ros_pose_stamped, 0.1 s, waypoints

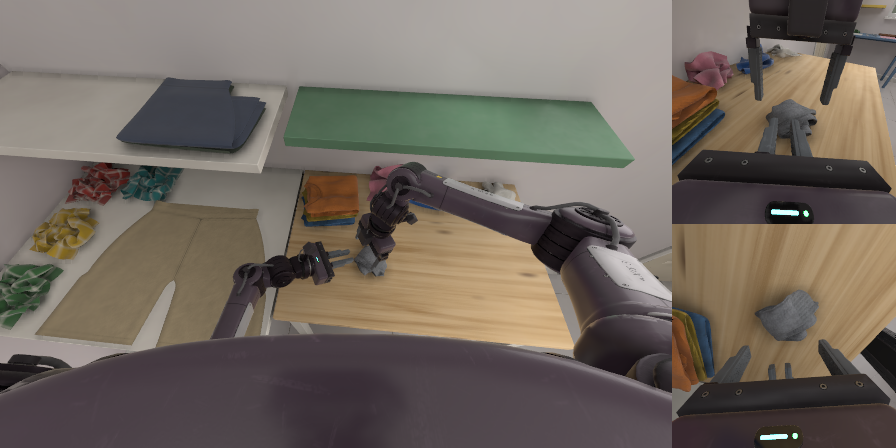R 442 -93 91, -5 15 -99, -93 -37 -2, 98. L 431 -34 72, 36 -87 -34, -93 -37 -3, 17. Base. Head 0 58. Camera 124 -1 756, 53 0 -85, 0 -100 0
right_pose: {position: {x: 0.4421, y: -0.0929, z: 0.0913}, orientation: {x: -0.826, y: 0.557, z: 0.062, w: 0.052}}
right_gripper: {position: 0.0976}
left_pose: {position: {x: 0.4314, y: -0.0345, z: 0.0725}, orientation: {x: 0.672, y: -0.469, z: 0.481, w: 0.311}}
left_gripper: {position: 0.0172}
base: {forward: 0.0000, left: 0.0000, turn_left: 0.000}
head: {pan: -0.001, tilt: 1.013}

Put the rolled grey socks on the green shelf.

right_pose: {position: {x: 0.4527, y: -0.1100, z: 0.0928}, orientation: {x: -0.828, y: 0.558, z: 0.036, w: 0.031}}
left_pose: {position: {x: 0.4312, y: -0.0341, z: 0.0732}, orientation: {x: 0.671, y: -0.469, z: 0.483, w: 0.311}}
base: {forward: 0.0000, left: -0.0001, turn_left: 0.000}
head: {pan: -0.005, tilt: 1.013}
